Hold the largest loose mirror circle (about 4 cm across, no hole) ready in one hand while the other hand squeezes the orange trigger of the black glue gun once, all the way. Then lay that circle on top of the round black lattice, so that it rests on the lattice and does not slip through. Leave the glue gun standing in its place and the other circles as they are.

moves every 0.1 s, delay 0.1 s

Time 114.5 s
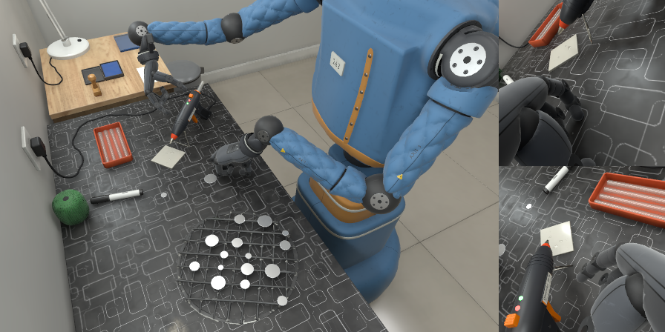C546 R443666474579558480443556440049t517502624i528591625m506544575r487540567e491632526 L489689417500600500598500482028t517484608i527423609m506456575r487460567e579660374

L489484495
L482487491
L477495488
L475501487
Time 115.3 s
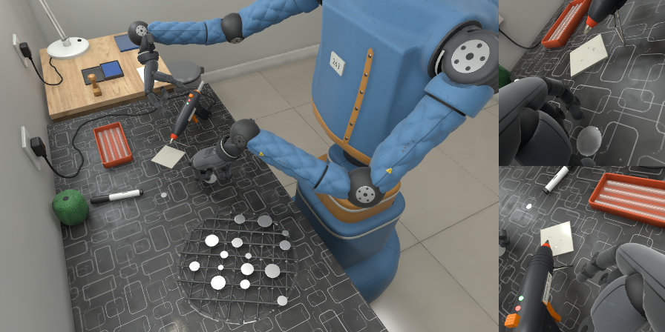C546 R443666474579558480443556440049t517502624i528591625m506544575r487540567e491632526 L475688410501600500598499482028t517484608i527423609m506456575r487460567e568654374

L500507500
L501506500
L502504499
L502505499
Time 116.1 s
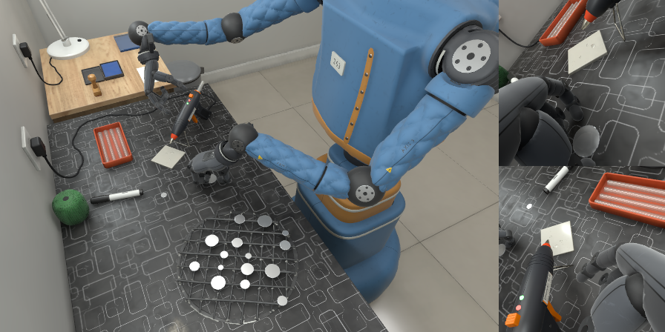C546 R443666474579558480443556440049t517502624i528591625m506544575r487540567e491632526 L474690410500600500598500482028t517484607i527423608m506456575r487460567e568654375

L502503499t500495500i500505501
hold
Lt500496500i500505500
Li500505500
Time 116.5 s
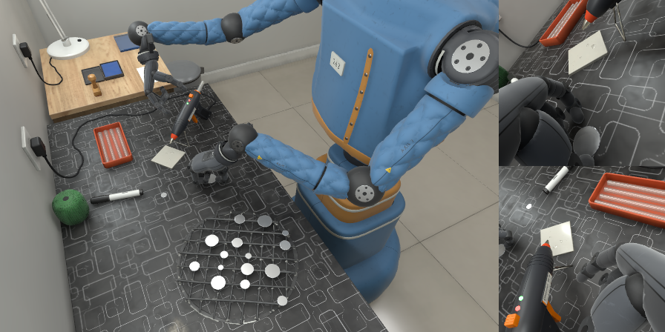C546 R443666474579558480443556440049t517502624i528591625m506544575r487540567e491632526 L474690411500600500598500482022t517480607i526428608m506456575r487460567e568654375

Lt500498500
Lt500498501i500504501
Lt500497501i500504501
Lt500496501i500504501
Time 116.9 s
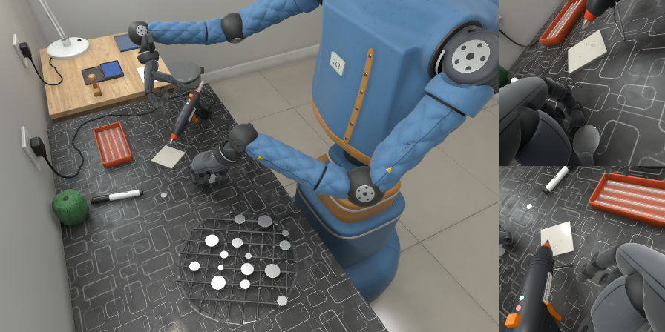C546 R443666474579558480443556440049t517502624i528591625m506544575r487540567e491632526 L474690410500600500598500482017t517478607i526433608m506456575r487460567e568654375

Lt500499500i500500501
Lt500498499i500502499m500500499r500500499
Lt500497499i500503498m500500497r500500497
hold
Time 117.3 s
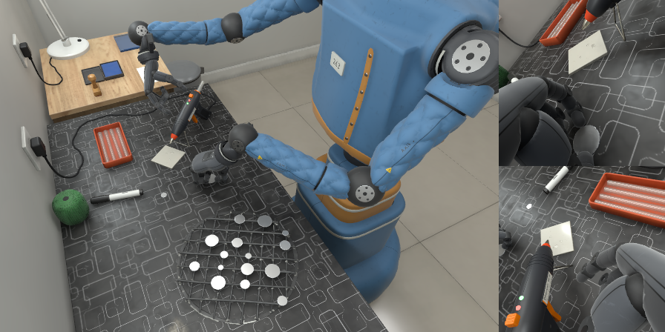C546 R443666474579558480443556440049t517502624i528591625m506544575r487540567e491632526 L474690410500600500598500482016t517477607i526433609m506456574r487460566e568654375

R503500499500499500500 L502502499m500500497r500500497
R506503499500498499500 L502500499m500500497r500500497
R510507499499496498500 L502497499
R513510499499495498500 L502493499m500500497r500500497
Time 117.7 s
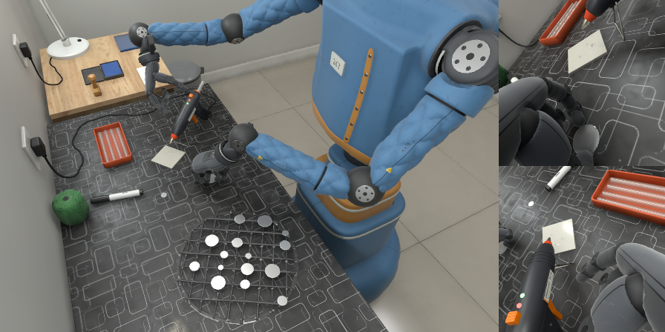C546 R445668474580557482446557438049t517502624i528591625m506544575r487540567e491633526 L474690410500600500598500482016t517477608i526432609m506456570r487459562e568654375

R515512499499494498500 L502489499
R516512499499494498500 L502487498500500502500i500505499m500500497r500499498
R515510498499495498500 L503485493500500505500m500500497r500499498
R514508498499496498500 L505483487500500508500
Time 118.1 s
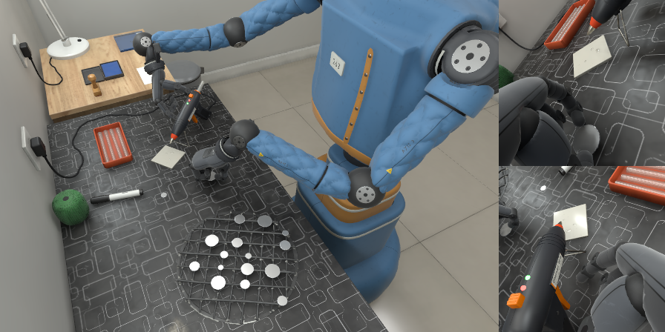C546 R451673474583554488452558434049t517502624i528591625m506544575r487540567e493635526 L474686410498600500598502482016t517477608i526432609m506456567r487459559e568654374

R513506498499497498500 L506481480500500512500m500499499r500499499
R512505498499498499500 L507479477500500516500
R511504499499498499500 L508479476499500517500
R509503499 L508481477499500515500
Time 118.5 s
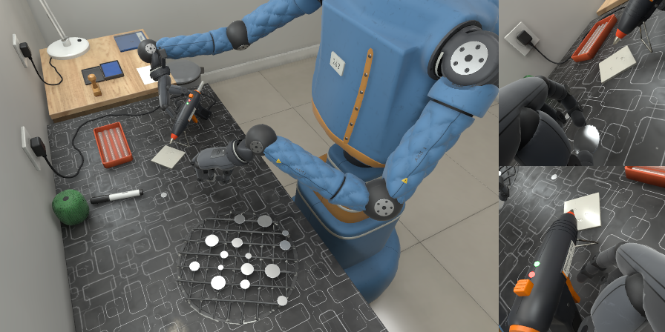C546 R456677473585552491457557430049t517502624i528591625m506544575r487540567e496639526 L476677400475597499595524482016t517477608i526433609m506455565r487458558e580657365

R507502499500499500500 L506485482500500511500
R504501499500499500500 L503490488500500507500
L502494495500500504500
hold
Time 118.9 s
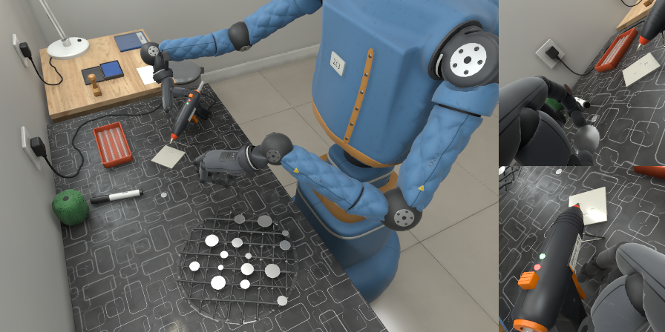C546 R458678473585551492458558430049t517502624i528591625m506544575r487540567e496639527 L477672394464593499592535482016t517477608i526433609m506455565r487458558e585657361

R502498500 L501499500
hold
hold
Rt500501500i500498500
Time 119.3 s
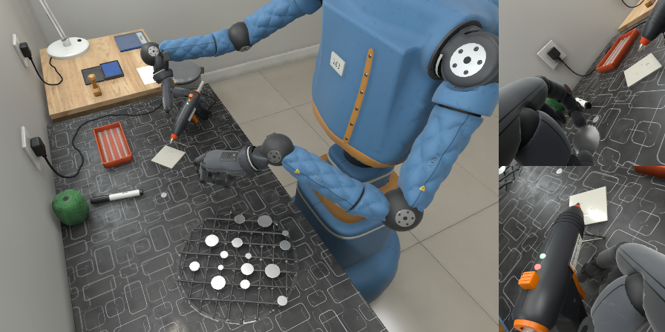C546 R458678473585552492458558430049t517502624i528591625m506544575r487540567e496640527 L477672394464593499592536482016t517477608i526433609m506455565r487458558e586657361

Rt500503500i500496500
hold
Rt500503500i500496500
Rt500503500i500496500
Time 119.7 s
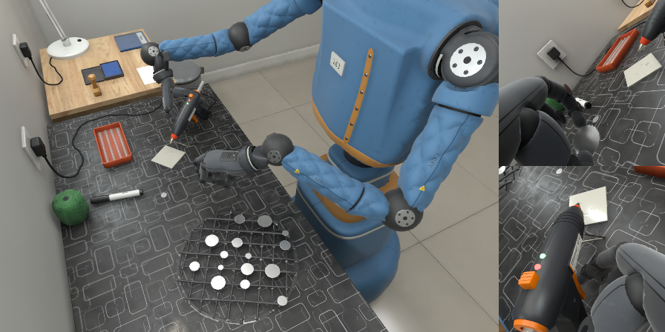C546 R458678473585551492458558430045t517504624i527588625m506544575r487540567e496640527 L477672394464593499592536482016t517477608i526433609m506455565r487458558e586657361

Ri500496500
Rt500502500i500496500
Rt500502500i500496500
Ri500495500
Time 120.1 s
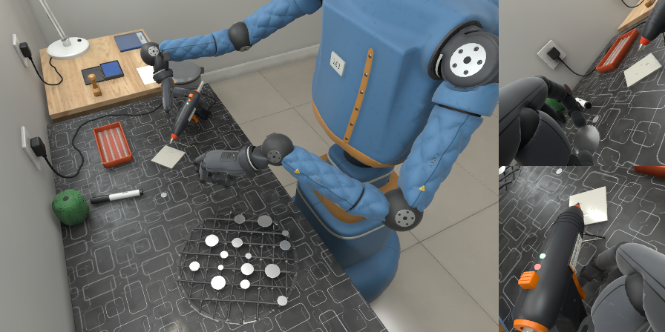C546 R458678473585552492458558430040t517507624i527583625m506544575r487540567e496640527 L477672394464593499592536482016t517477608i526433609m506455565r487458558e586657361

Rt500502500i500501500
Rt500502500i500501500
hold
Rt500502500
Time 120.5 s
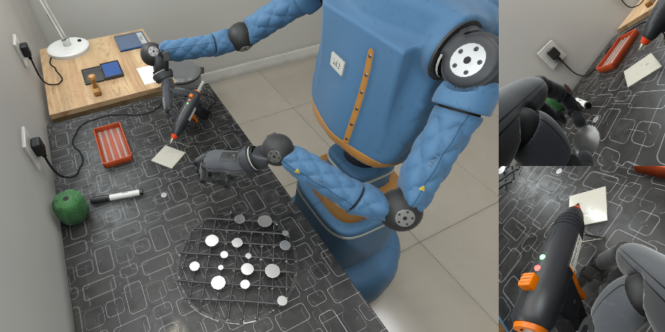C546 R458678473585551492458558430038t517509624i527583625m506544575r487540567e496640527 L477672394464593499592536482016t517477608i526433609m506455565r487458558e586657361

Rt499503500
hold
Rt500503500
hold
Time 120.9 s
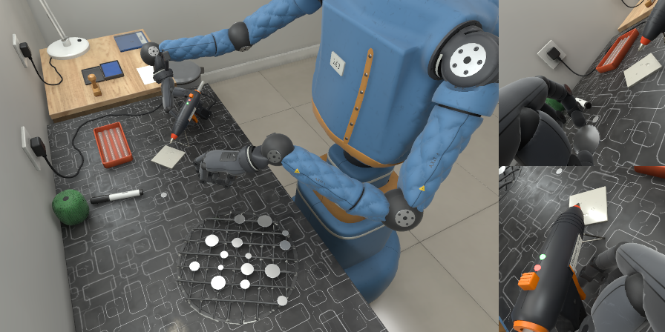C546 R458678473585551492458558430036t517511624i527583625m506544575r487540567e496640527 L477672394464593499592536482016t517477608i526433609m506455565r487458558e586657361

Rt501503500i500495500
Rt501517498i498481497m500500497r500500498
Rt502531493i497469492r500500497
Rt502535491i497466490m500500497
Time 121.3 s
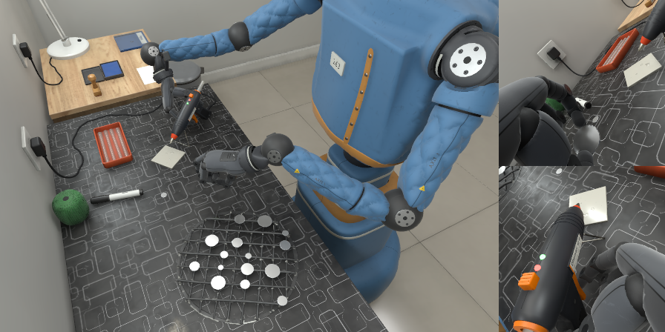C546 R458678473585551492458558430032t517513624i526579625m506544573r487540566e496640527 L477672394464593499592536482016t517477608i526433609m506455565r487458558e586657361

R501498500t503538489i497465489m500500497r500500497
R501498500m500500497r500500497
R501497500m500500497r500500497
Rm500500497r500500497
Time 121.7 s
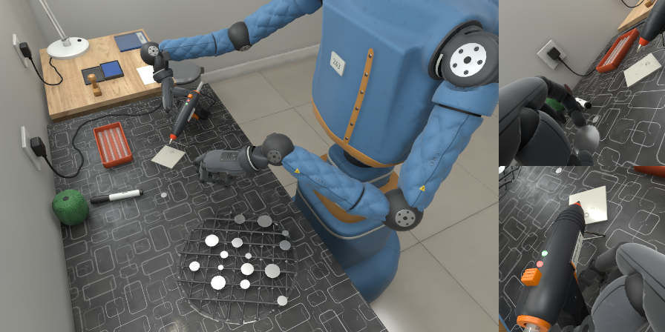C546 R458678473585551492458558430023t517518623i526572624m506544570r487540562e496639527 L477672394464593499592536482016t517477608i526433609m506455565r487458558e586657361

R502497500
Rm500500497r500501497
R501498501
Rm500500497r500501498
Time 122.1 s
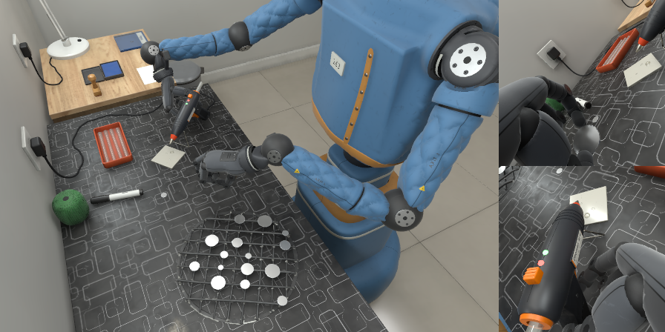C546 R458677473585551492458558430021t516520623i526571624m506544566r487541559e496639527 L477672394464593499592536482016t517477608i526433609m506455565r487458558e586657361

R501498500
hold
Rm500501499r500501499
hold
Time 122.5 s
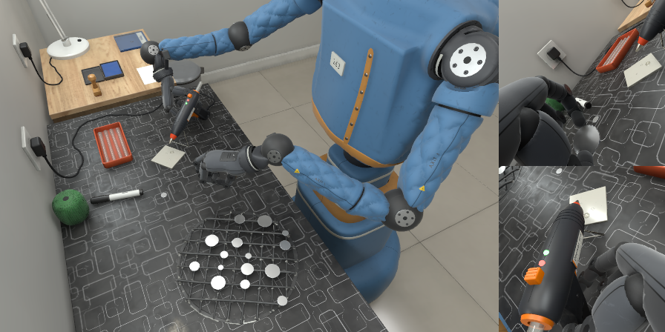C546 R458677473585551492458558430021t516521623i526571624m506544564r487542557e496639527 L477672394464593499592536482016t517477608i526433609m506455565r487458558e586657361

hold
Rt502517496i499485496
R501498500t501500500i500499500m500499500r500499501
Rt500499500i500501500
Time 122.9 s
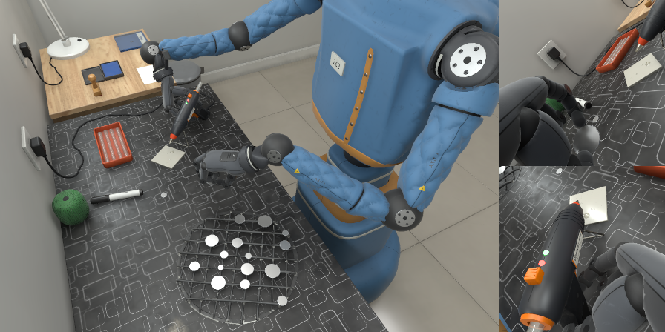C546 R458677473585551492458558430025t516519623i526575625m506545563r486542557e496639527 L477672394464593499592536482016t517477608i526433609m506455565r487458558e586657361

Rt500499500i500499500
Rt500503499 L502499498
Rt501503499i500495499 L502499495500500499500
Rt501497500i500501499m500500504r500499503 L502499492500499498500
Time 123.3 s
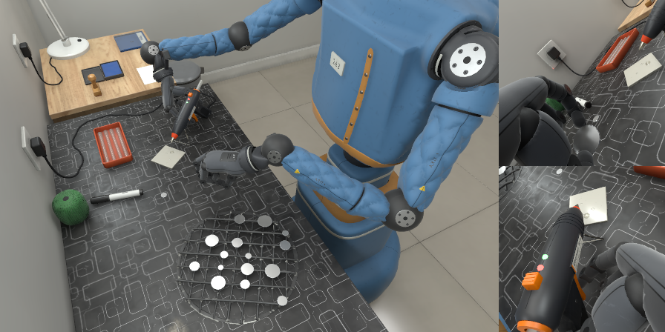C546 R458677473585551492458558430034t516512623i527581625m506544563r487542557e496639527 L477672393464593499592535482016t517477608i526433609m506455565r487458558e586657361

Rt502491501i501508500m500499507r500499505 L501499488500499497500
R499497500t501486501i501513500m500500509r500499506 L502500485500500496500
R497496501500501501500t500491500i501510500r500500506 L502500482500500495500
R493494501500502501500t500497500i500503500m500501504r500500504 L502502479500499494500
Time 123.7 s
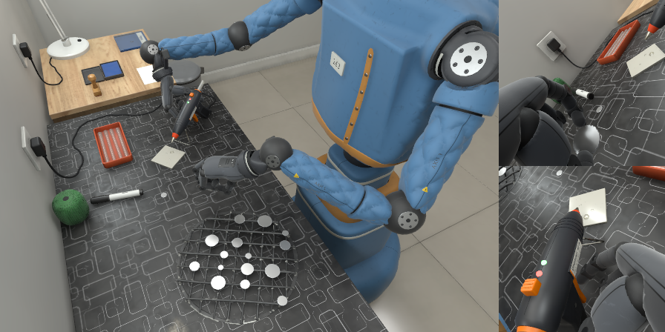C546 R457677473585552491458558430049t517502624i528591625m506543571r487540563e496639527 L478673388469595499594530483016t517477608i526433609m506455565r487458558e585656358

R490491501500502501500m500500502 L502502478500499492500
R487487501500503502500r500500501 L502503477500500491500e493486485
R484484502501504502500i500499500m500500501 L502504476501500491500
R482480503501504502500 L503506478501499491500
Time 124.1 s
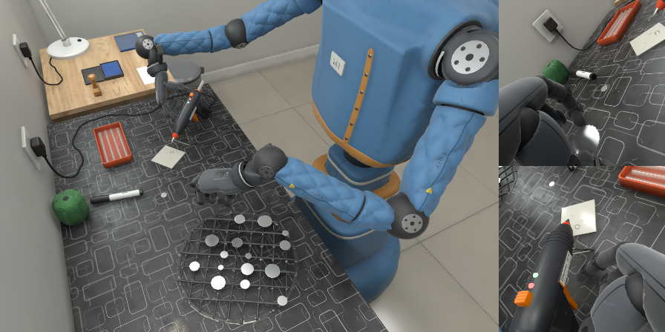C546 R452673474584553488454557432050t517501624i528591625m506544574r487540566e494637526 L478675378481598499597519484016t517477608i526433609m506455565r487458558e583651352

R482477503501504502500 L502506481500499491500
R482474503501505503500 L501505485500500492500
R482472503501505503500 L501504487501500493500
R484474502501504502500 L502503490501500494500
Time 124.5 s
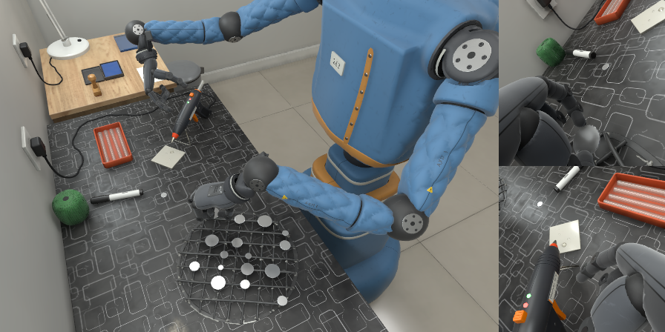C546 R443663475581556483448556436050t517501624i528591625m506544575r487540566e489630525 L479678371494600500599506484016t517477608i526433609m506455565r487458558e580647349

R487478501501503502500 L502502493500500496500
R491484501501502501500 L501502495500500497500
R495489501501502501500 L501501497
hold
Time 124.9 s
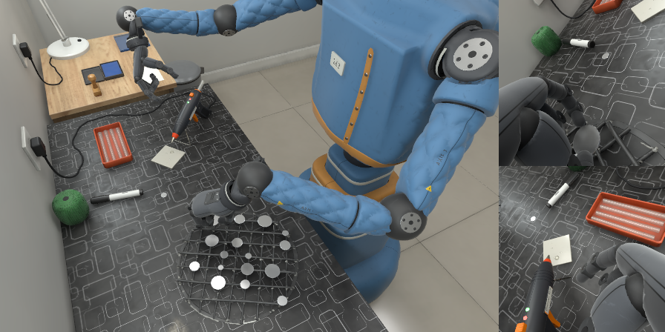C546 R437655476579558480444556439050t517501624i528591625m506544575r487540566e486624523 L480679367500600500599500484016t517477608i526433609m506455565r487458558e578645348

hold
hold
L501501501
L502503502
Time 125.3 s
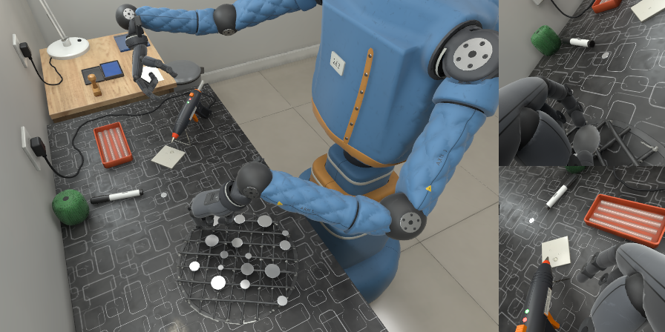C546 R437655476578559480443556440050t517501624i528591625m506544575r487540566e485624523 L480679368500600500599500484016t517477608i526433609m506455565r487458558e578645348

L503507504
L503509505t502498499
L502510505
L502509503
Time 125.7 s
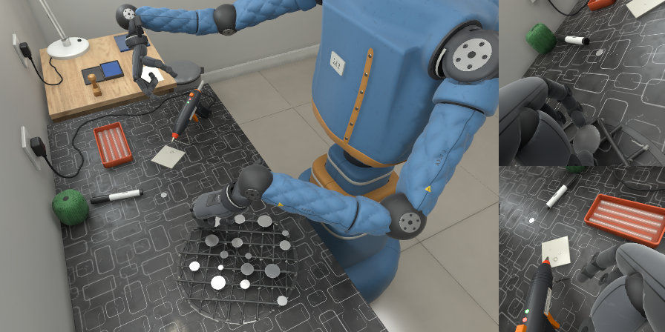C546 R437655476578559480443556440050t517501624i528591625m506544575r487540566e485624523 L480683369500600500599500484016t518477608i526433609m506455565r487458558e579646349

L502507502
L502504500
L501502500
L501501499
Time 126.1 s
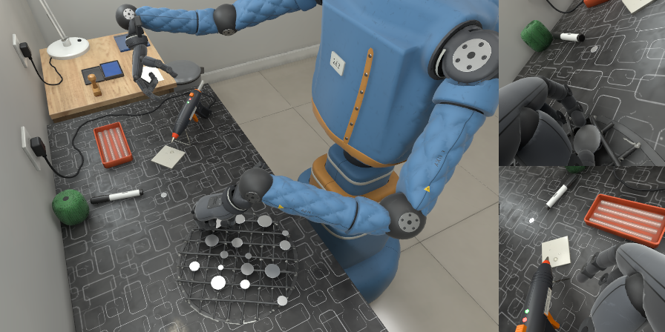C546 R437655476578559480443556440050t517501624i528591625m506544575r487540566e485624523 L481686370500600500599500484016t519477608i526433609m506455565r487458558e580648350

hold
hold
hold
hold
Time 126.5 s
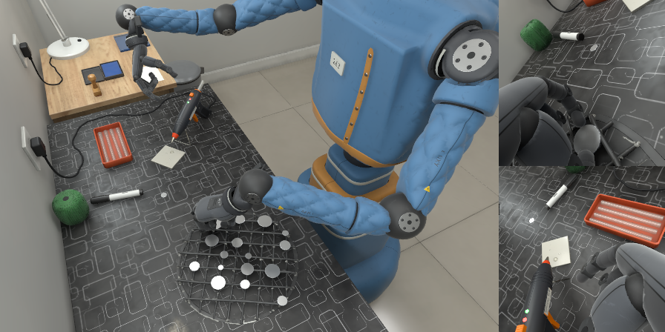C546 R437655476578559480443556440050t517501624i528591625m506544575r487540566e485624523 L481687370500600500599500484016t519477608i526433609m506455565r487458558e580648350

Lt500499499i500504498
Li500501500
Lt500501500i500499500
Lt500502500i500498500
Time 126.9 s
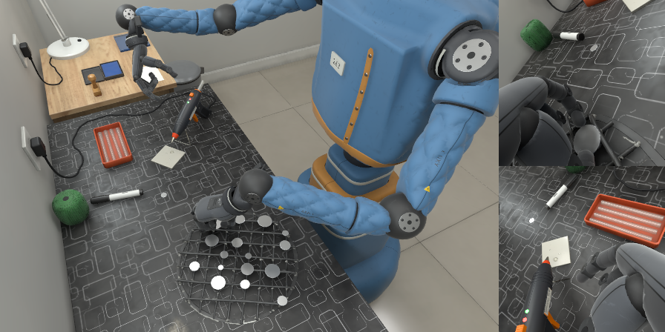C546 R437655476578559480443556440050t517501624i528591625m506544575r487540566e485624523 L481687370500600500599500484016t518477608i526432609m506455565r487458558e580648350

Lt500503500i500498500
Lt500505500i501494500m500501503r500501503
Lt499503500m500500505r500501505
Lt499502500m500501507r500502506
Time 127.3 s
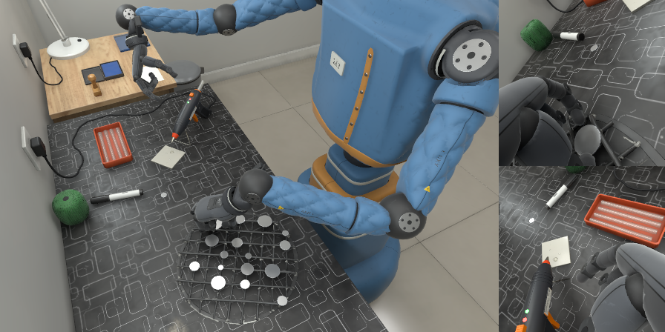C546 R437655476578559480443556440050t517501624i528591625m506544575r487540566e485624523 L481687370500600500599500484022t518481608i526428609m506456567r487458560e580648350

Lr500501505
L501497500m500500504
L501495500r500500502
L502490501500500501500
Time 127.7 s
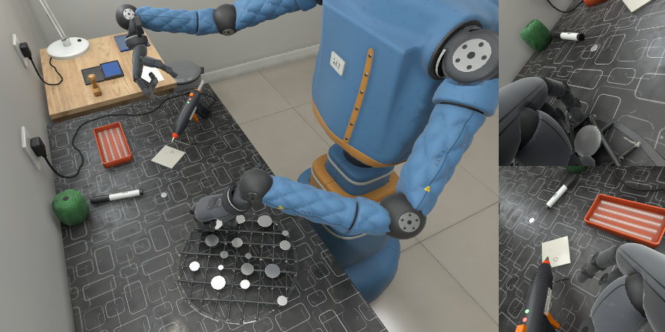C546 R437655476578559480443556440050t517501624i528591625m506544575r487540566e485624523 L481686370500600500599500484024t517482608i526426609m506456574r487460565e580648350

L505485501499500503500m500500501r500500501
L508480501498500507500
L512475502498500510500
L515471503498500513500
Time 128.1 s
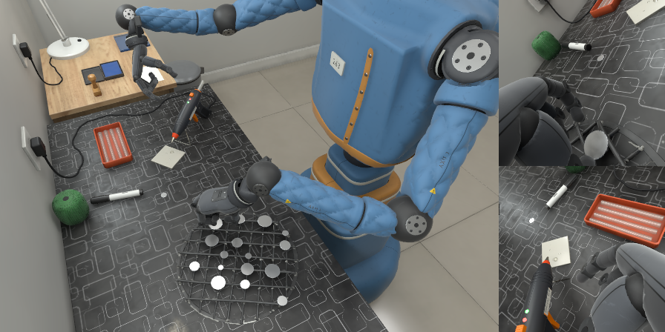C546 R437655476578559480443556440050t517501624i528591625m506544575r487540566e485624523 L482679370492600498598507484024t517482608i526426609m506456575r487460566e583648349

L516469503497500515500
L516472502497500515500
L513477502498500513500
L509484502499500508500
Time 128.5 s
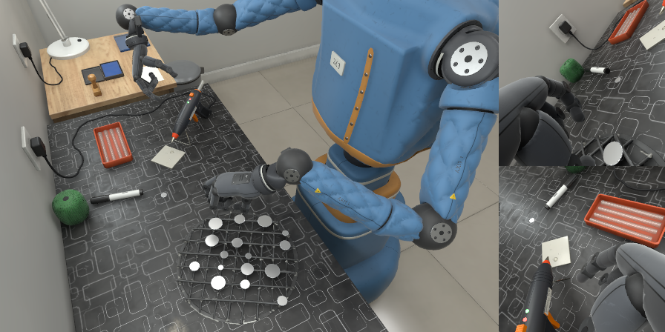C546 R437655476578559480443556440050t517501624i528591625m506544575r487540566e485624523 L488667371471596494595528484024t517482608i526426609m506456575r487460567e594650346

R501498500 L506489501499500505500
hold
L502498500
hold
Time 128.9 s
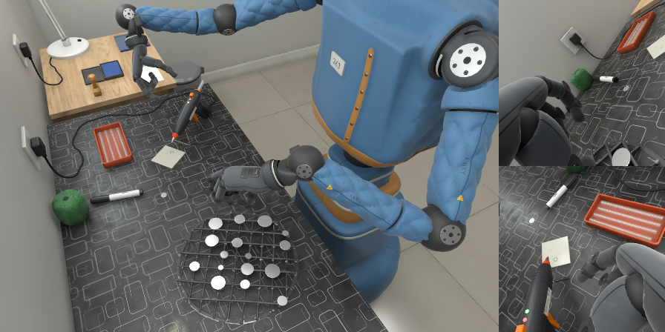C546 R437655476578559480443556440050t517501624i528591625m506544575r487540566e485623523 L490663372465593493593534483024t517482608i526426609m506456575r487460567e598651345

hold
hold
hold
hold
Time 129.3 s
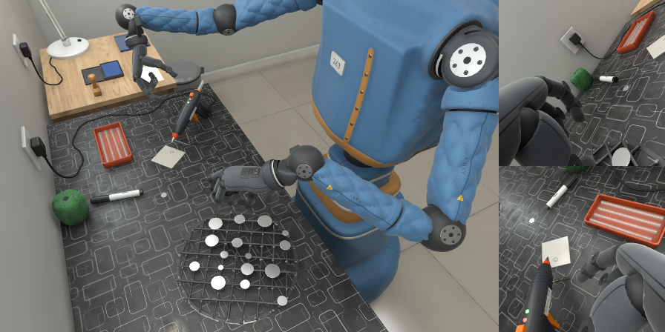C546 R437655475578559480443556440050t517501624i528591625m506544575r487540566e485623523 L490663372465593493593534483024t517482608i526426609m506456575r487460567e598650345

hold
hold
hold
hold
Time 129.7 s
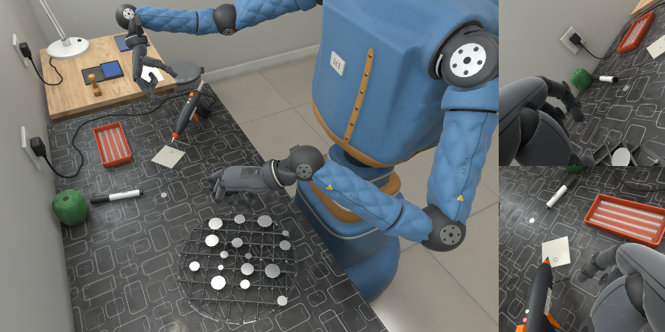C546 R437655476578559480443556440050t517501624i528591625m506544575r487540566e485623523 L490663372465593493593533483024t517482608i526426609m506456575r487460567e598650345

hold
hold
hold
hold
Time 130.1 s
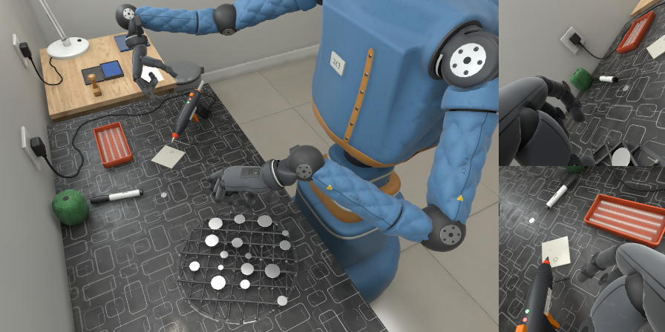C546 R437655476578559480443556440050t517501624i528591625m506544575r487540566e485623523 L490663372465593493593533483024t517482608i526426609m506456575r487460567e598650345

hold
hold
hold
hold
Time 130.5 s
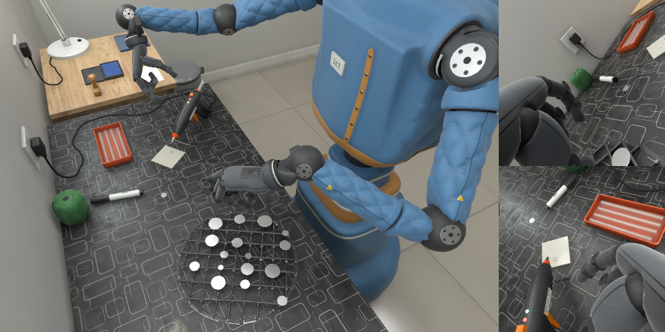C546 R437655476578559480443556440050t517501624i528591625m506544575r487540566e485623523 L490663372465593493593533483024t517482608i526426609m506456575r487460567e598650345

done
